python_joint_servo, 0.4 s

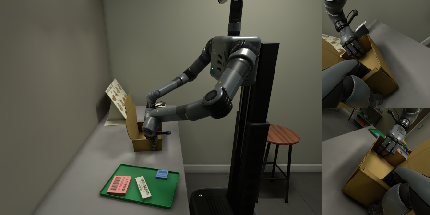R joints 22 42 -45 89 80 -49 -59, 509 -134 846, 6 6 -100, 16 98 7, 7, tips 16 34 123, 24 56 125, 6 59 123, -14 62 120. L joints 36 48 -64 89 95 -43 -64, 495 112 849, 2 -6 -100, -2 100 -6, 7, tips 16 -40 123, 25 -63 124, 6 -65 124, -14 -67 119. Torso joints 816. Base. Camera 491 1115 1462, -4 -94 -35, -100 5 -2
right.servo_j([0.389, 0.738, -0.794, 1.557, 1.399, -0.853, -1.037])
right.gripper.move(0.007)
right.move_thumb(0.016, 0.034, 0.123)
right.move_index(0.024, 0.056, 0.125)
right.move_middle(0.006, 0.059, 0.123)
right.move_ring(-0.014, 0.062, 0.120)
left.servo_j([0.630, 0.836, -1.113, 1.552, 1.661, -0.756, -1.115])
left.gripper.move(0.007)
left.move_thumb(0.016, -0.040, 0.123)
left.move_index(0.025, -0.063, 0.124)
left.move_middle(0.006, -0.065, 0.124)
left.move_ring(-0.014, -0.067, 0.119)
torso.move(0.816)
base.move(0.000, 0.000, 0.000)

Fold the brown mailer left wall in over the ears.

right.servo_j([0.389, 0.741, -0.793, 1.564, 1.395, -0.854, -1.030])
right.gripper.move(0.023)
right.move_thumb(0.016, 0.024, 0.123)
right.move_index(0.025, 0.070, 0.124)
right.move_middle(0.006, 0.070, 0.123)
right.move_ring(-0.015, 0.073, 0.121)
left.servo_j([0.631, 0.842, -1.111, 1.562, 1.659, -0.757, -1.109])
left.gripper.move(0.025)
left.move_thumb(0.016, -0.025, 0.123)
left.move_index(0.026, -0.075, 0.124)
left.move_middle(0.006, -0.075, 0.125)
left.move_ring(-0.016, -0.076, 0.120)
base.move(0.000, 0.000, -0.001)
